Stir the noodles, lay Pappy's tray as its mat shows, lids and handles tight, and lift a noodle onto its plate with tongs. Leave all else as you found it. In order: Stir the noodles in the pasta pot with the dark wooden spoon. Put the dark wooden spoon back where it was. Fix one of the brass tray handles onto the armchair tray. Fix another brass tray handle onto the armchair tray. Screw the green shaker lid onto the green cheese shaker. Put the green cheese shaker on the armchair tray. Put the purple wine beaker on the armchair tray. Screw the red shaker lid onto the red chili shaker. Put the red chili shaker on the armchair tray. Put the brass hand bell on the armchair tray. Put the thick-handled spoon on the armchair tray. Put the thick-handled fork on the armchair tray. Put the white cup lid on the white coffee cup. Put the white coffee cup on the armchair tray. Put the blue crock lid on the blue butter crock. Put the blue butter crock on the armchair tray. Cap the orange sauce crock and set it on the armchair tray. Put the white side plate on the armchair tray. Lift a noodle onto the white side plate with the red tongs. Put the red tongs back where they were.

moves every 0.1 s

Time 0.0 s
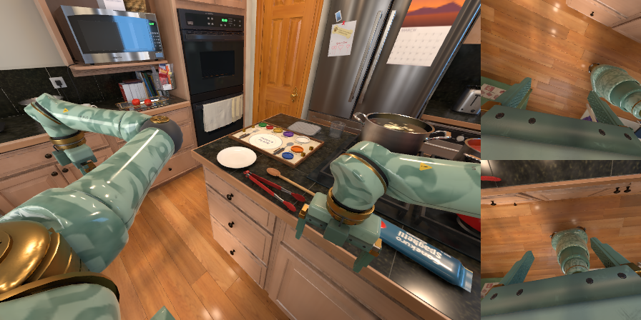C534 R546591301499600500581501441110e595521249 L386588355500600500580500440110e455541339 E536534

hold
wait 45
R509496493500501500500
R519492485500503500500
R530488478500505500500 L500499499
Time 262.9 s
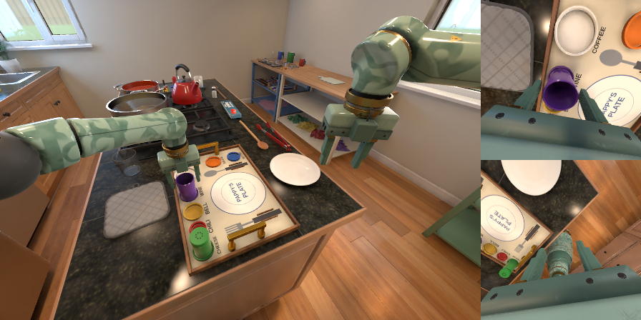C539 R555561325500600500598500482059e615510284 L456603351500600501592500539072e419532290 E490539

L494464493e490475495
L488461485499502500500e481470489
L479464475499503500500
L473470467500504500500
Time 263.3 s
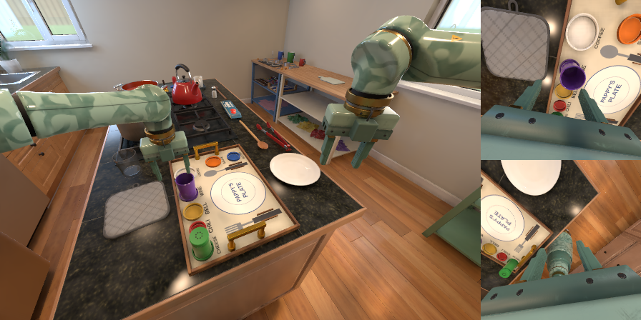C539 R555561325500600500598500482059e615510284 L450588344500600501593500536072e410521286 E490539

L469475462500505500500
L469477461499505499500
L469477462499505499500
L469477462499505500500
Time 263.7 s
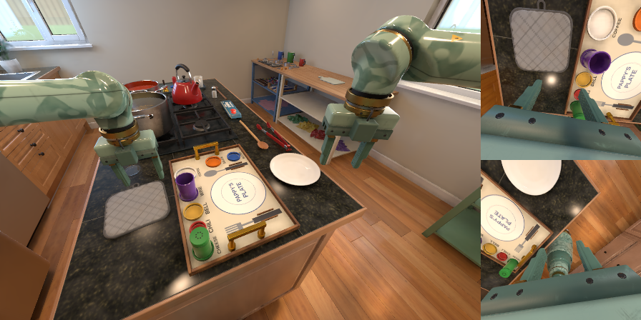C539 R555561325500600500598500482059e615510285 L438579331500600501595499530072e393514273 E490539

L469477461499505500500
L469478461498505500500
L468478462499505500500
L469478462499504500500
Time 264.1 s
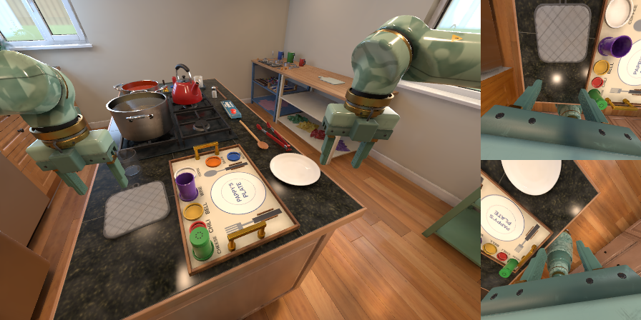C539 R555561325500600500598500482059e615510285 L423569313500600501597499523072e380510257 E490539

L471479464499504500500
L474481468499504500500
L480485475499504500500
L486491483
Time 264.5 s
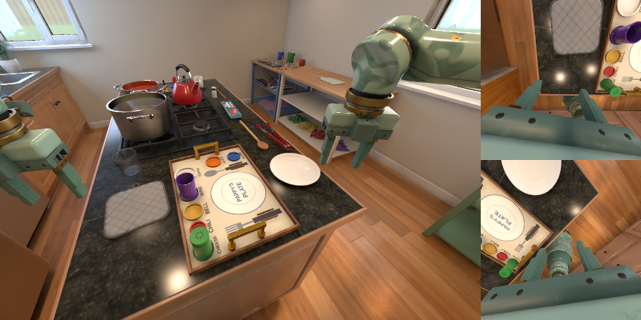C539 R555561325500600500598500482059e615510285 L414561302500600501598499518072e372511243 E490539

L493495492
hold
hold
L500500499
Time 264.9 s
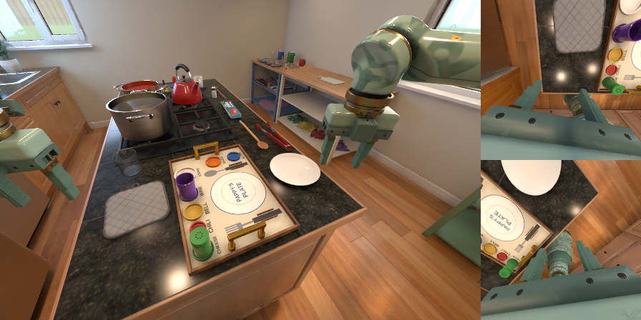C539 R555561325500600500598500482059e615510285 L413561300500600501598500517072e371511240 E490539

hold
B500497503
B499492508
B498485516
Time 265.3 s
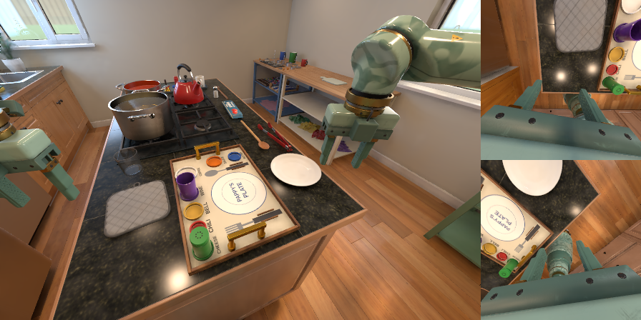C539 R555561325501600500598499482059e615510285 L413561300500600500598500517072e371511240 E490539

B497478523
B497472530
B497466535
B497460541
